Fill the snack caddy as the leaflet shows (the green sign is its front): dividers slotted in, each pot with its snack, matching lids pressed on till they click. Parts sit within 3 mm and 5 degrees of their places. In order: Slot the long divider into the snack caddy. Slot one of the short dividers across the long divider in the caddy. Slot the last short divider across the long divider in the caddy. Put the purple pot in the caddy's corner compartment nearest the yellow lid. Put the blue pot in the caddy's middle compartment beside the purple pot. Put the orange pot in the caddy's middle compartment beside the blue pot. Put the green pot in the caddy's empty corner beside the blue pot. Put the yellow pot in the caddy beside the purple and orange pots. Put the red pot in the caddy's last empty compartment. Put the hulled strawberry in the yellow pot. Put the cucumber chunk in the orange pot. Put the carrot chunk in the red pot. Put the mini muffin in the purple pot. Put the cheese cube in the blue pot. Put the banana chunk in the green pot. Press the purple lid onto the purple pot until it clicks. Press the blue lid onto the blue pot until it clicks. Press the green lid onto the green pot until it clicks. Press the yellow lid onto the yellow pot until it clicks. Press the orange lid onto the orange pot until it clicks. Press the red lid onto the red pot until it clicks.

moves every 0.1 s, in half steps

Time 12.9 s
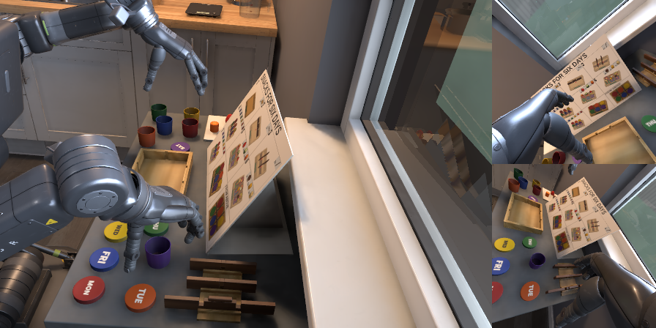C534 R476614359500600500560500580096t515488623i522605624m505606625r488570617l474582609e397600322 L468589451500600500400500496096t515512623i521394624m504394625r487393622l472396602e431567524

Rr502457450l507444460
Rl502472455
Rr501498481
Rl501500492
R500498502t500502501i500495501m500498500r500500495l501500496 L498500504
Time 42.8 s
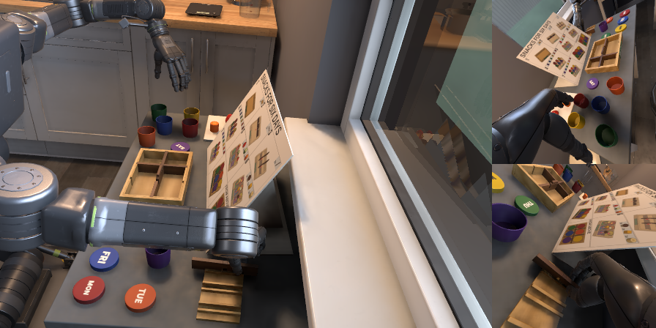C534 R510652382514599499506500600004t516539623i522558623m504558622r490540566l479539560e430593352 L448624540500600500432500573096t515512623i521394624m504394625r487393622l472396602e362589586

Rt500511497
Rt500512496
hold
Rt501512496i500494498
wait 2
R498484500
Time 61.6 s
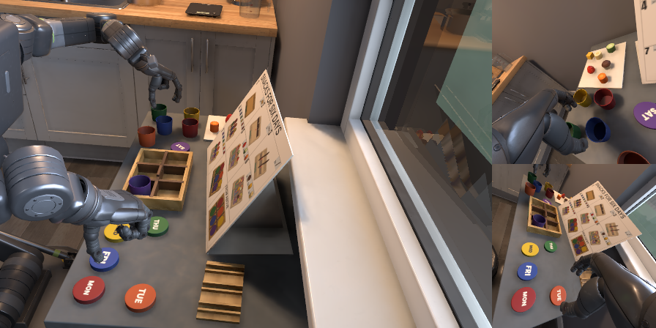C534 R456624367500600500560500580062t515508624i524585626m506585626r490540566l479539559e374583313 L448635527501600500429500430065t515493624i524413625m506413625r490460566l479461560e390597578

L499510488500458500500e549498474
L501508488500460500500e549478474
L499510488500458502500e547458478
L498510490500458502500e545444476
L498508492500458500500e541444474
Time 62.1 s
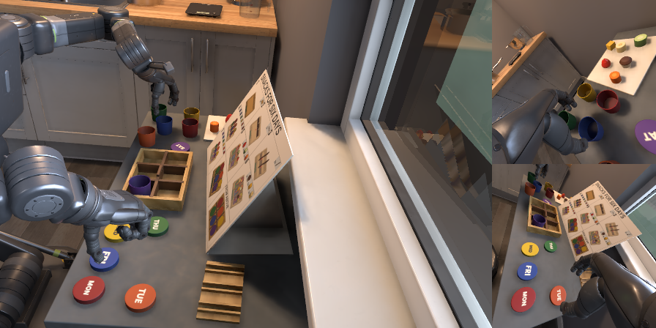C534 R456624367500600500560500580062t515508624i524585626m506585626r490540566l479539559e374583313 L448638524500600500458500409065t515493624i524413625m506413625r490460566l479461560e401591572

L498508492500458500500e539452472
L498510490500460500500e535464471
L498514490500464500500e531476473
L498512494500474500500e523488477
L498508498500486500500
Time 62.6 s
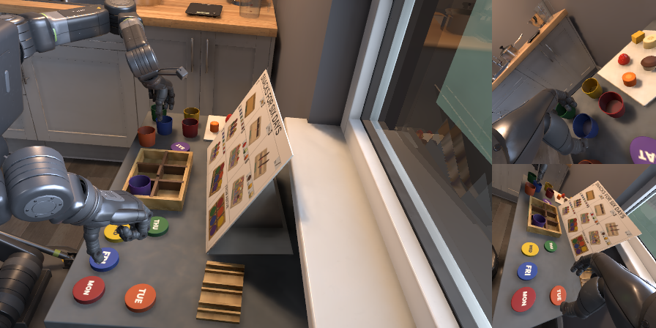C534 R456624367500600500560500580062t515508624i524585626m506585626r490540566l479539559e374583313 L448641522500600500485500401065t515493624i524413625m506413625r490460566l479461560e409583566

hold
hold
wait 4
R498496504
hold
hold
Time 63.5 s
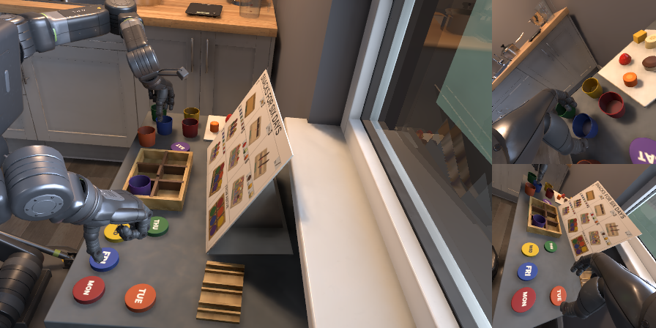C534 R456624367500600500560500580062t515508624i524585626m506585626r490540566l479539559e374583313 L448641522500600500486500401065t515493624i524413625m506413625r490460566l479461560e410583565

hold
L498520500t500497500i500503500m500503500e502498500
L496538500498498500500t500495500i500505500m500505500e506496492
L496538500t500495500i500505500e506492494
L498522502t500495500i500505500m500505500e504492494
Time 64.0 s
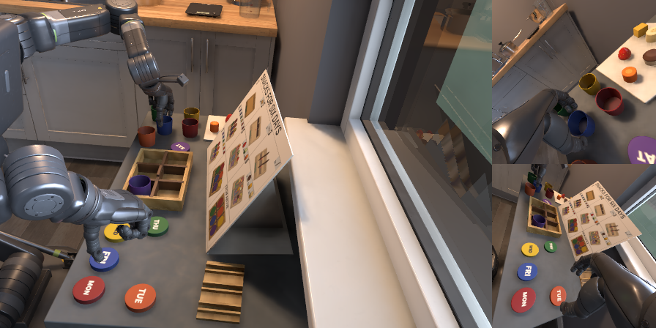C534 R456624367500600500560500580062t515508624i524585626m506585626r490540566l479539559e375583313 L448647522500600500486500401056t515489624i524418625m506417625r490460566l479461560e410582564

Lt500496500i500505500m500505500
Lt500496500i500505500m501505500
Lt500496500i500505500m501505500
Lt500496500i500505500m500505500
Lt500498500i500501500m500501500
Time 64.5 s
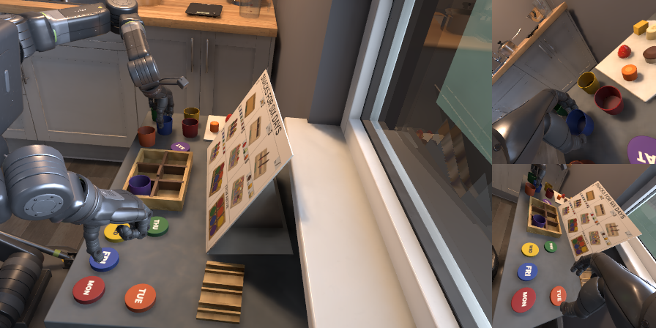C534 R456624367500600500560500580062t515508624i524585626m506585626r490540566l479539559e374583313 L448648522500600500487500401046t515486625i524424626m506424626r490460566l479461560e410582564

Lt500493499i500502499m500502499r500500498l500500498
Lt501490499m500503499r500500497l501500497
Lt501491499i499503500r500500497
Lt501491499i499505500m500505499r500500497l501499497
Lr500500497
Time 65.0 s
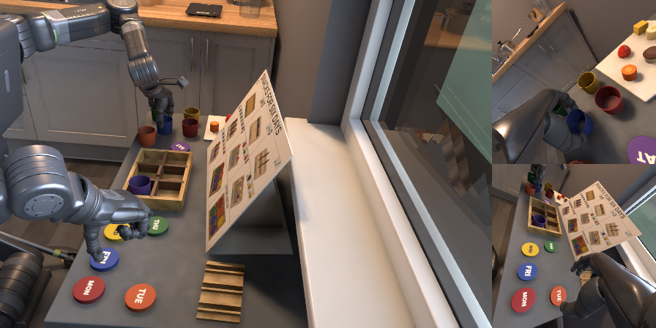C534 R456624367500600500560500580062t515508624i524585626m506585626r490540566l479539559e374583313 L448648522500600500487500401045t515484624i524424625m506423625r490460562l479460556e410582564

Lr500500497l500500498
L498492500t500491499r500500497l500500498e500490500
L498478500e500472498
L498458498500502500500r500499497l500499498e498452496
L498436496500506500500e494432492
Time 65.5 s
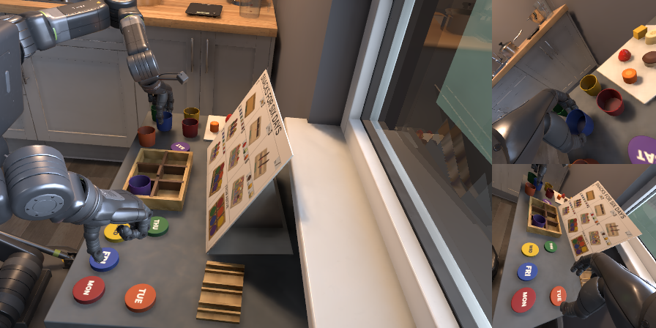C534 R456624367500600500560500580062t515508624i524585626m506585626r490540566l479539559e375583313 L448643522500600500486500401045t515484624i524424625m507424625r490459558l479460553e410577564

L499424476500510500500e501412476
L498422448500514500500r500499499l500499498e512398450
L497434418500516500500e527400423
L498456398500516500500e540428414
L499478388500514500500r499499499e546448400
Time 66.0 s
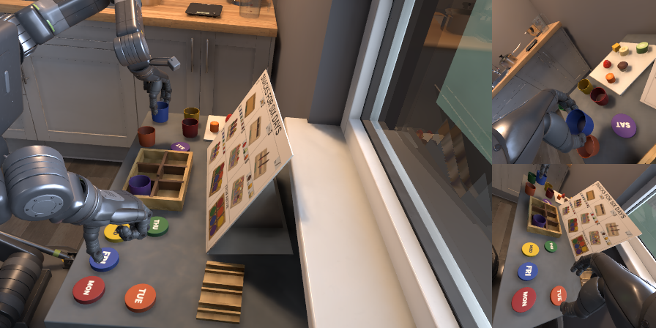C534 R456624367500600500560500580062t515508624i524585626m506585626r490540566l479539559e375583313 L448629504500600500474500403045t515484624i524424625m507424625r490458557l478459551e414556551

L499490386500516500500e544458394
R498498502 L499498386500516500500e543472392
L497498386498516500500e538488398
L497498386498516500500e534498399
L497500384498516500500
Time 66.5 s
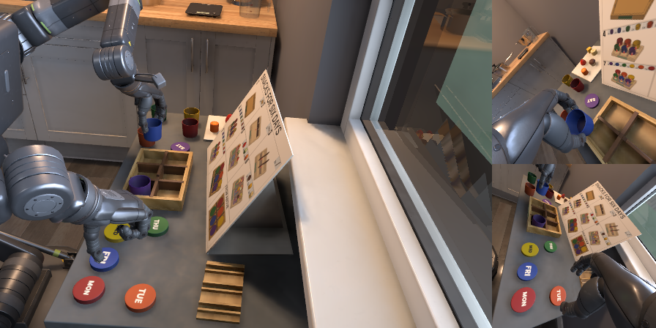C534 R456624367500600500560500580062t515508624i524585626m506585626r490540566l479539559e374582313 L448628476500600500462500408045t515484624i524424625m507424625r490458556l478459551e424550525

L499504390498514500500
L498508400498514500500
L497514422500512500500
L498524446500510500500
L499522472
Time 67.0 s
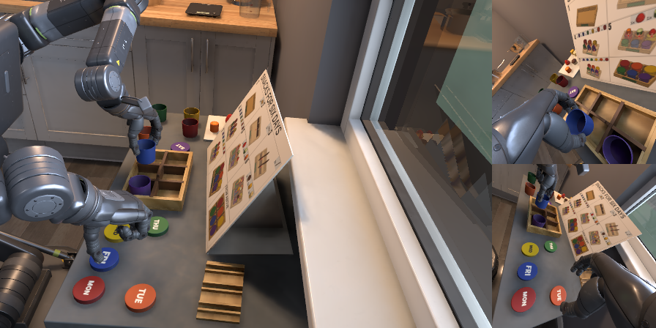C534 R456624367500600500560500580062t515508624i524585626m506585626r490540566l479539559e375583313 L448632456500600500453500412045t515484624i524424625m507424625r490458556l478459551e429554506

L498514490498502500500
hold
hold
hold
L498522502498500502500
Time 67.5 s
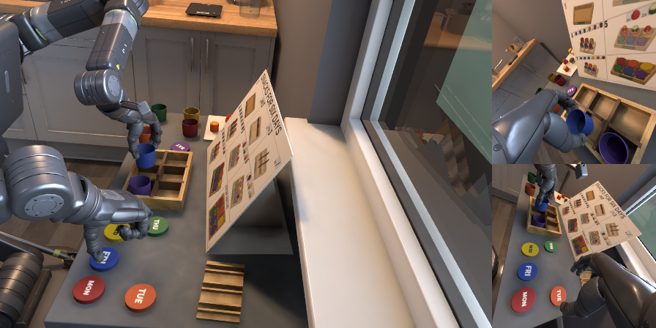C534 R456624367500600500560500580062t515508624i524585626m506585626r490540566l479539559e375583313 L448633455500600500452500412045t515484624i524424625m507424625r490458556l478459551e430555504

L498546502e510524490
L498560504498500502500e510528490
L498552502
L498536502
L498520502
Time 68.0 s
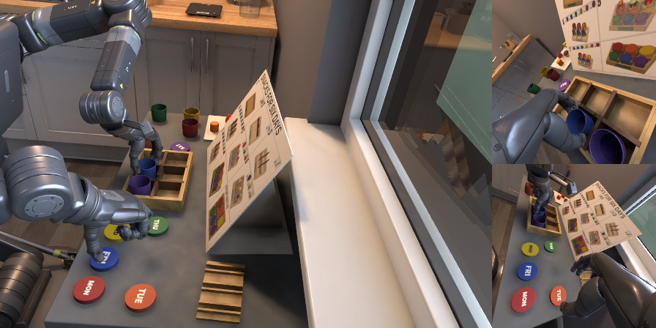C534 R456624367500600500560500580062t515508624i524585626m506585626r490540566l479539559e375583313 L448645455498600499452498412045t515484624i524424625m507424625r490458556l478459551e432561502

L498508502
L498502502
hold
hold
Lt500496500i500502500m500503500
Lt500499500i500501500m500501500
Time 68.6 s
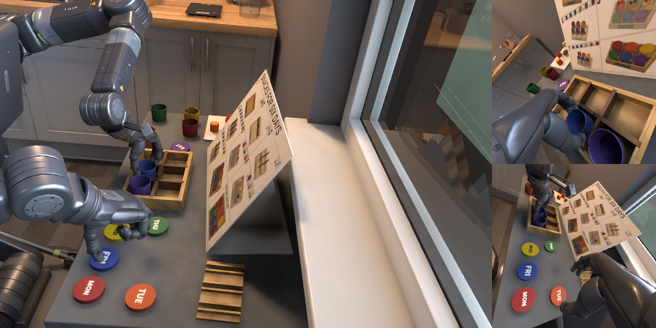C534 R456624367500600500560500580062t515508624i524585626m506585626r490540566l479539559e375582313 L448646455499600499452498412046t515485625i524424626m507424626r490458556l478459551e432562502

Lt500501500i500499500m500499500
Lt500501500i500498500m500498500
Lt500502500i500497500m500497500
L498496502t500503500i500497500m500497500
L498480502t500508500i500491500m500492500r500500503l500501503
L498464506t500506500r500501504
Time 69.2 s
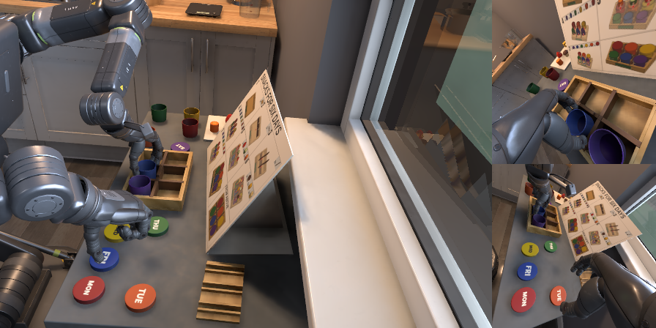C534 R456624367500600500560500580062t515508624i524585626m506585626r490540566l479539559e375583313 L448645455498600499452498412056t515489625i524418626m507418626r490458557l478459551e432561503

L495460526500498500500r501503504l501502506
L488470550500494500500r500501505l501501504
L483482577500490500500r500500504l500500503
L478490595500488498500r500499503l500500502
L478496605502486498500r500500502e481482581
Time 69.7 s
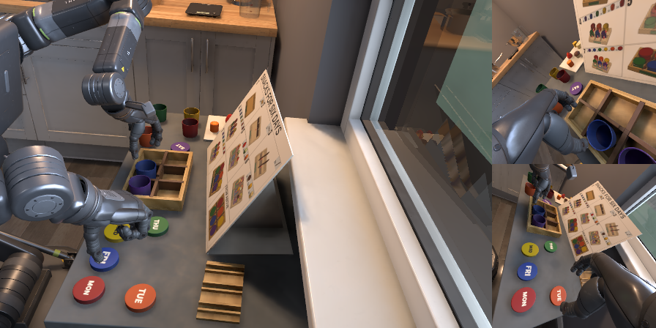C534 R456624367500600500560500580062t515508624i524585626m506585626r490540566l479539559e375582313 L445639468499600498457498410065t515493625i524413626m507414626r490459564l478460557e430557515

L475498607502486500500r500500502l501500502
L478500605502484500500
L478500603502486500500r500500501l500500501
L480502595502486500500
L480504583502488500500
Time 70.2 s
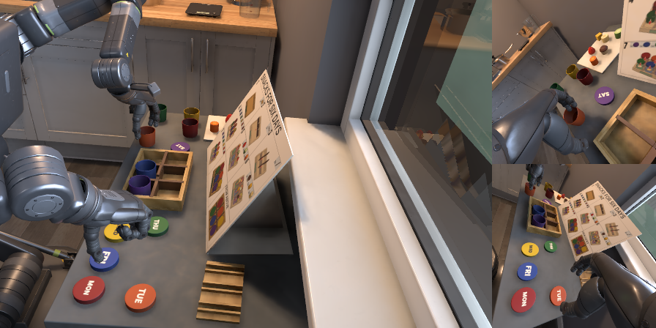C534 R456624367500600500560500580062t515508624i524585626m506585626r490540566l479539559e375583313 L440639493500600499468499405065t515493625i524413626m507414626r490459566l478461559e423555537

L485508565502492498500e474498551
L488510548500494500500
L493506526500496500500
hold
hold
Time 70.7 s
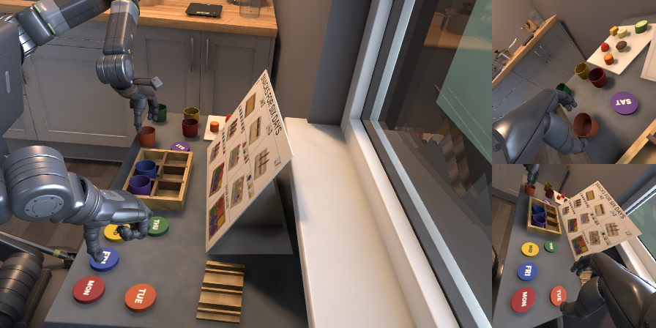C534 R456624367500600500560500580062t515508624i524585626m506585626r490540566l479539559e375583313 L438641503500600500473500404065t515493625i524413626m507414626r490459566l478461559e418555545

L498500502
hold
L498510502t500496500i500504500m500505500
L500530500
L500540500t500496500i500504500m500505500
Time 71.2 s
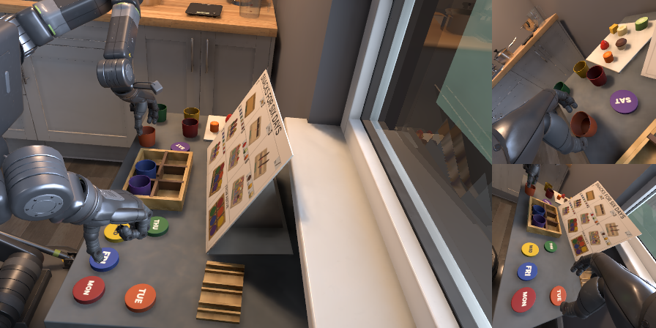C534 R456624367500600500560500580062t515508624i524585626m506585626r490540566l479539559e375583313 L438645503500600500473500404058t515490625i524417626m507418626r490459566l478461559e419557544

L500532500t500496500i500504500m500506500
L498516502t500496500i500505500m500506500
Lt500496500i500505500m500506500
L498500502t500496500i500505500m500506500
Lt500501500i500505500m500501500
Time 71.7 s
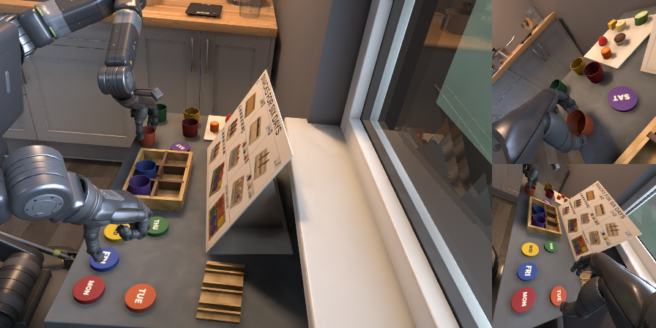C534 R456624367500600500560500580062t515508624i524585626m506585626r490540566l479539559e375583313 L438648503500600500473500404047t515486625i524424626m507425626r490459566l478461559e421560544

Li500505500
Li500502500
Lt500493500m500504499
Lt501488499i500503499m500506498r500500497l501500498
hold
Li499505499m500506499r500500497l501499497
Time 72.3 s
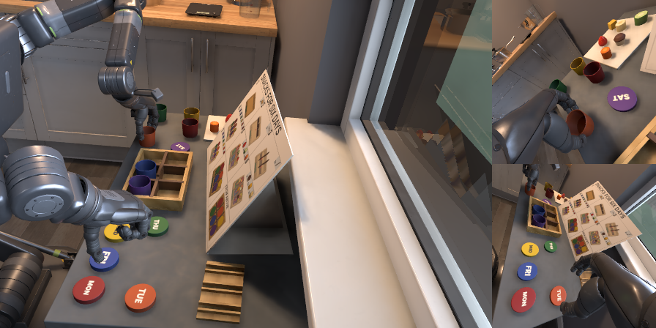C534 R456624367500600500560500580062t515508624i524585626m506585626r490540566l479539559e375583313 L438649503500600500473500404045t515486625i524425625m507426625r490459564l479461558e421560544

Lr500500497
L498496502l501500498
L498484502r500500497l500500498
L500470498
L507450486t500490499r500499497l500500498
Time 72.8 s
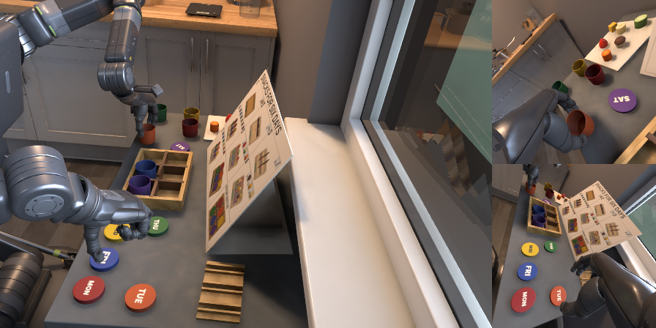C534 R456624367500600500560500580062t515508624i524585626m506585626r490540566l479539559e375583313 L439645503500600500473500404045t515486625i524426625m507426626r490460559l479460554e420559544

L515440471
L533442439r500499498l500499498e512466448
L548458416e530480417
L558472396e538492400
L558482394r499499499l500499498
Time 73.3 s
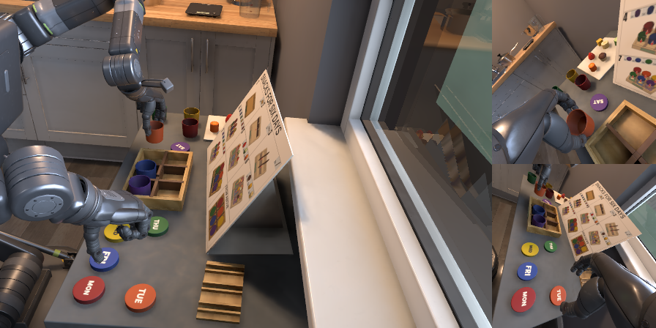C534 R456624367500600500560500580062t515508624i524585626m506585626r490540566l479539559e375582313 L449634484500600500473500404044t515486625i524426625m507427626r490458557l478459552e424553530

L558488394
L556488396
L554490402
L548492412
L539500430
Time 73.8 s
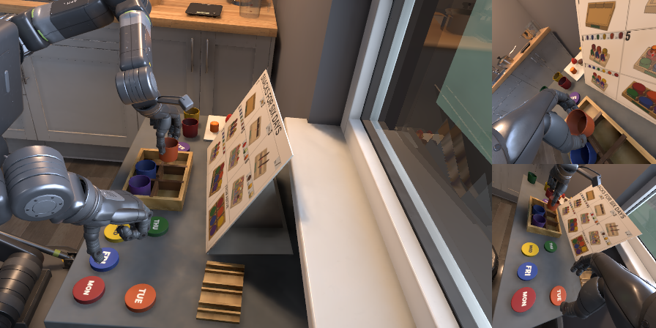C534 R456624367500600500560500580062t515508624i524585626m506585626r490540566l479539559e375583313 L462632460499600500473500404044t515486625i524426625m507427626r490458556l478458551e431557507

L528506449
L515506475
L504500492
hold
hold
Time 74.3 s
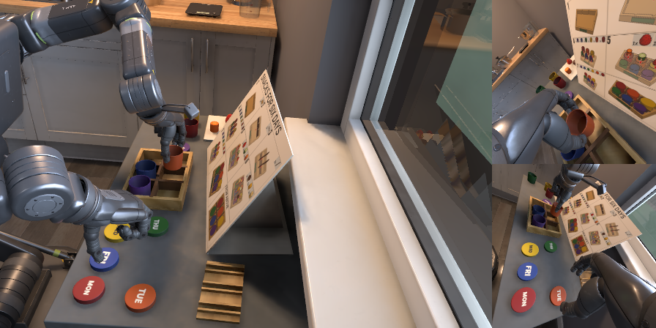C534 R456624367500600500560500580062t515508624i524585626m506585626r490540566l479539559e375583313 L465634455500600500473500404044t515486625i524426625m507427626r490458556l478458551e432560500

hold
hold
L496524504e512536506
L496550504e520566509
L496562504500500502500e520576511
L498552502e512556501
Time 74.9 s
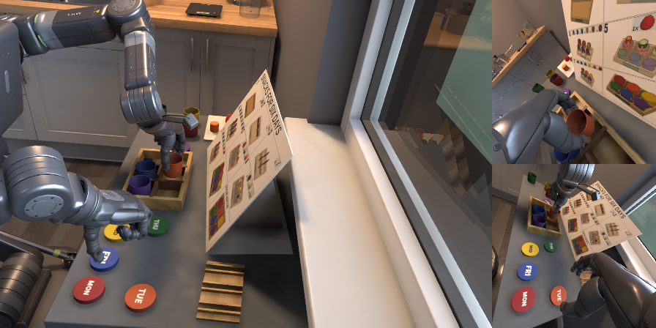C534 R456624367500600500560500580062t515508624i524585626m506585626r490540566l479539559e375583313 L465641455500600500473500404044t515486625i524426625m507427626r490458556l478458551e434570501

L496536502e508540498
L496522500e504528500
L498508502e502516502
Le500506500
hold
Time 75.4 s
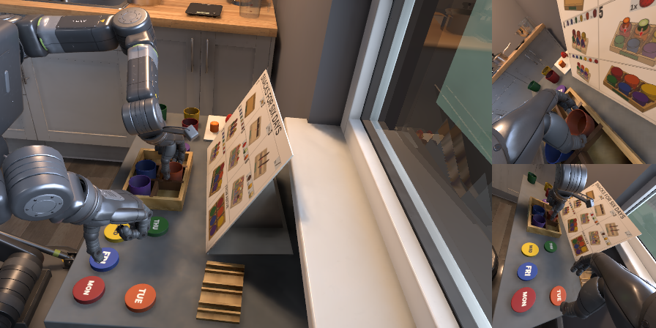C534 R456624367500600500560500580062t515508624i524585626m506585626r490540566l479539559e374583313 L465647455499600500473500404044t515486625i524426625m507427626r490458556l478458551e435576502

hold
Lt500493499i500503500m500504499
Lt500498500i500501500m500501500
Lt500501500i500499500m500499500
Lt500501500i500499500m500499500
Lt500502500i500498500m500498500
L498496502t500502500i500497500m500497500
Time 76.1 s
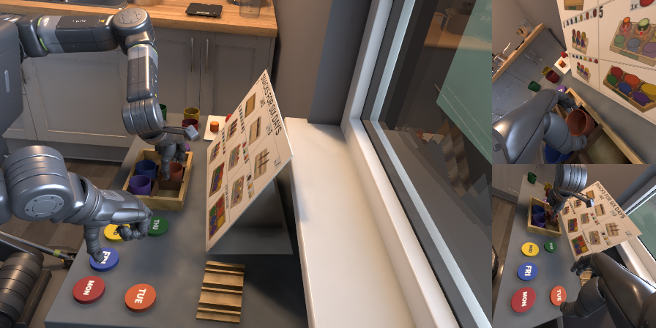C534 R456624367500600500560500580062t515508624i524585626m506585626r490540566l479539559e375583313 L465647455499600500473500404048t515488625i524424625m507425626r490458556l478458551e435576502

L498482502t500505500i500493500m500493500r500501501l500501501
L496464504t500507500i500490500m500488500r500501504e496470496
L491452524500498500500t500504500l500501504e491448514
L484452549500496500500r500501507l501503505e490450540
L476464583500492500500l501501506e489464574
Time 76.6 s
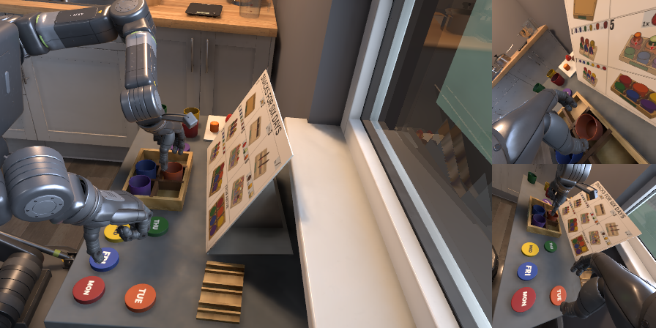C534 R456624367500600500560500580062t515508624i524585626m506585626r490540566l479539559e375583313 L464639459500600500474500403065t515494625i524414625m507413626r490459561l478460554e434568506

L469478607500490500500r500501504e484472595
L467490619500490500500m500500499r500500502l500499503e478474601
L465496619500490500500e472476597
Re500498500 L465498617500490500500l501500501e468482599
L465496617502490500500e460488600
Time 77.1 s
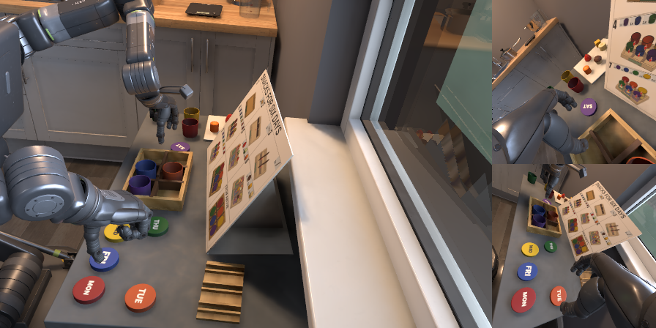C534 R456624367500600500560500580062t515508624i524585626m506585626r490540566l479539559e375583313 L456637486500600500482500402066t515494625i524413625m507413625r490460566l478460559e428562530

L465496619502490500500l501501500e454494600
L463500619500490502500e446502600
L465498619500490500500e438502597
L465498619500490500500e430504593
L465500619502490500500e424506589
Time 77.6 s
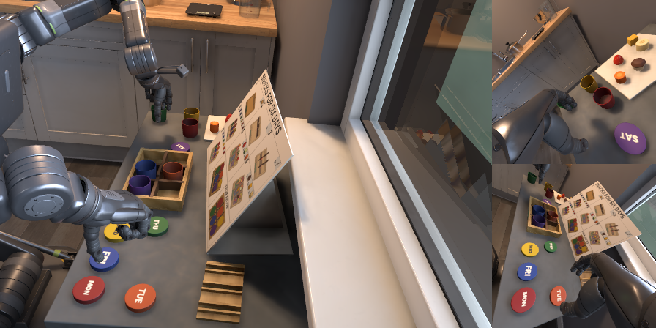C534 R456624367500600500560500580062t515508624i524585626m506585626r490540566l479539559e374582313 L448636515500600500490500400066t515494625i524413625m507413625r490460566l479461559e413561555

L465502617502490500500
L467504609502490500500
L472510597500490500500
L479520571
L486526547502496500500
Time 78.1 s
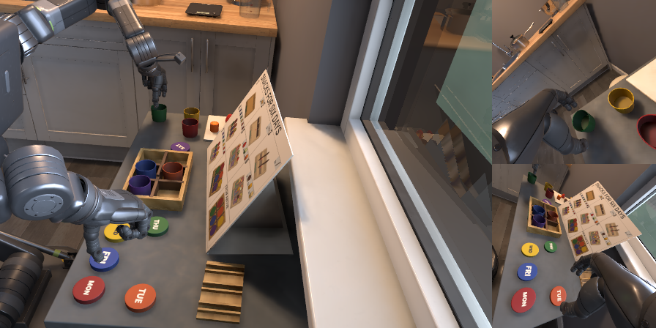C534 R456624367500600500560500580062t515508624i524585626m506585626r490540566l479539559e375583313 L441639540500600499498499400066t515494625i524413625m507413625r490460566l479461559e395567573

L491520522502498500500
hold
hold
hold
L500520500t500496500i500505500m500505501
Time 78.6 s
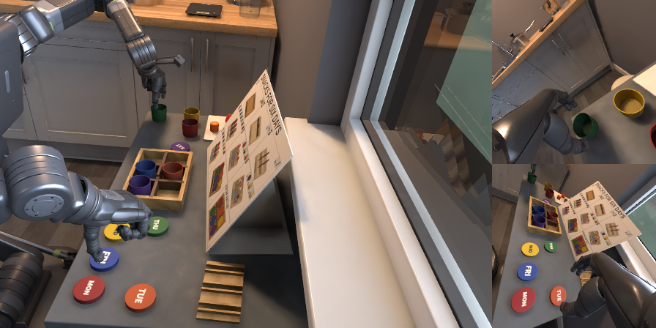C534 R456624367500600500560500580062t515508624i524585626m506585626r490540566l479539559e375583313 L440642542500600500499500400065t515494625i524413625m507413625r490460566l479461559e394568574

L500538498
L500538498500498500500t500496500i500505500m500505500e514508493
L500522500t500496500i500505500m500505500
L498508500t500496500i500505500m500505500
Lt500496500i500505500m500505500
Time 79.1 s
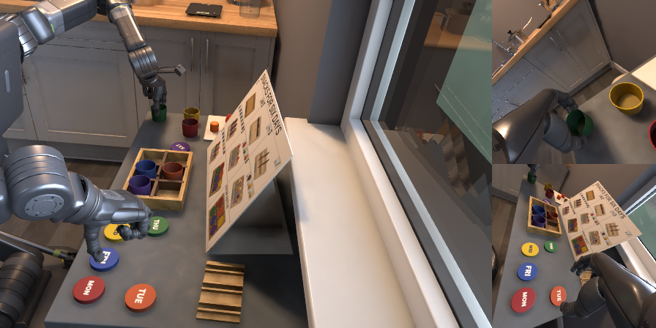C534 R456624367500600500560500580062t515508624i524585626m506585626r490540566l479539559e375582313 L440648542500600500499500400050t515487625i524422625m507422626r490460566l479461559e396570573

Lt500496500i500505500m500505500
Lt500496500i500505500m500506500
Lt500501500i500501500m500502500
Lt500496499i500501499m500501499
Lt500490499i499503500m500503499r500500497l500500498
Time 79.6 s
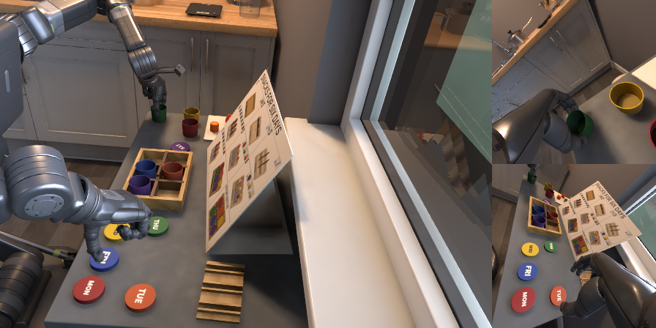C534 R456624367500600500560500580062t515508624i524585626m506585626r490540566l479539559e375582313 L440648542500600500499500400047t515486624i524425625m507425625r490460566l479461559e396570573

Li499503500
Lt501490499i499505499m500505499r500500497l501500497
Li500506499r500500497
Ll501499497
L500492502r500500497
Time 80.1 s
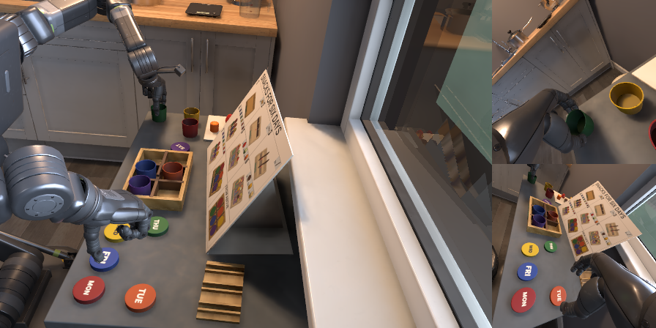C534 R456624367500600500560500580062t515508624i524585626m506585626r490540566l479539559e375582313 L440648542500600500499500400045t515485624i524425625m507425625r490460561l479460555e396570573

L500478502
L501466488498504500500r500499497l500500498
L502462464500508500500
L505466436500516500500
L510472414500522500500m499505499r500499498l500499499e554472452
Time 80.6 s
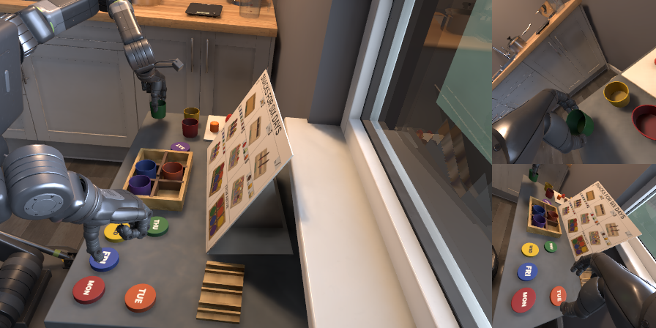C534 R456624367500600500560500580062t515508624i524585626m506585626r490540566l479539559e375582313 L441641534500600500492500400045t515485624i524425625m507425625r490459558l479460553e399567571

L510478400500524500500e562468443
L512480394500526500500e567470431
L511482392500526500500r500499499l500499499e565478429
L510482394500526500500e561482423
L510480394500526500500e555482422
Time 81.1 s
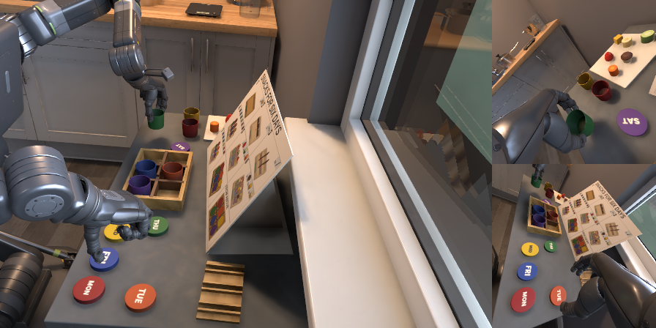C534 R457624367500600500560500580062t515508624i524585626m506585626r490540566l479539559e375583313 L444637508500600501471501404045t515485624i524425625m506425625r490458556l478458551e414561554

L510482394498526500500e549482418
L510484394498526500500e543482420
L510482396498528500500
L510484400500526500500
L508488412500522500500
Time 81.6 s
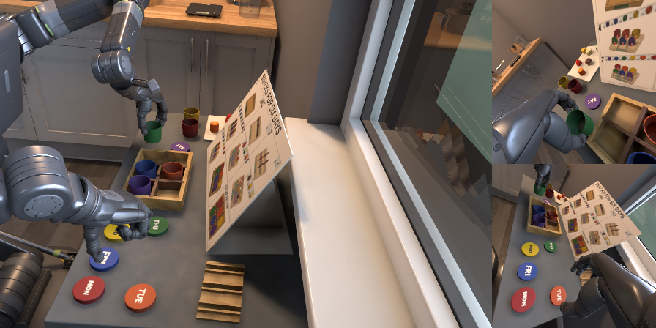C534 R456624367500600500560500580062t515508624i524585626m506585626r490540566l479539559e374582313 L447633482500600501451501413045t515485624i524425625m506425625r490458556l478458551e425557534

L507494426498518498500
L504500444498514500500
L504504464498510500500
hold
hold
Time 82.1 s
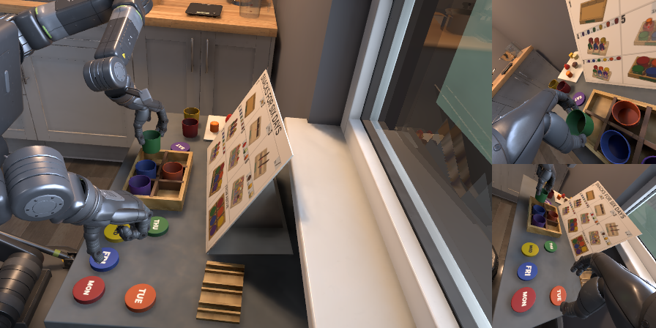C534 R456624367500600500560500580062t515508624i524585626m506585626r490540566l479539559e375582313 L449633472500600500443500418045t515485624i524425625m506425625r490458556l478458551e429558524

L498498502
hold
L498502502
L498522504498500502500
L498546506496500502500e508522500
L498558504496500502500
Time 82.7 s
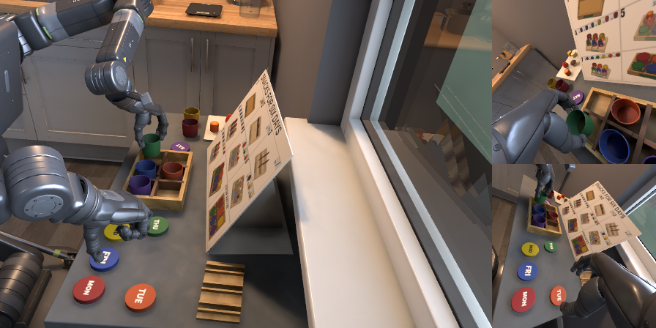C534 R456624367500600500560500580062t515508624i524585626m506585626r490540566l479539559e375582313 L449638472499600499443499418045t515485624i524425625m506425625r490458556l478458551e429560524

L498552502
L498536500t499491499m501505499r499499500
L498520502
L498508502
hold
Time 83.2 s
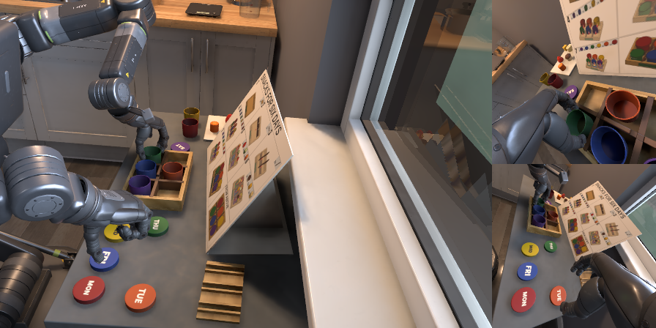C534 R456624367500600500560500580062t515508624i524585626m506585626r490540566l479539559e374583313 L449646472499600498443498418045t514485624i524426625m507425626r490457556l478458551e431565523

hold
Lt501493499i499504499m499504499
L498498502500498500500t500498500i500501500m500501500
Lt500501500i500499500m500499500
Lt500501500i500498500m500498500
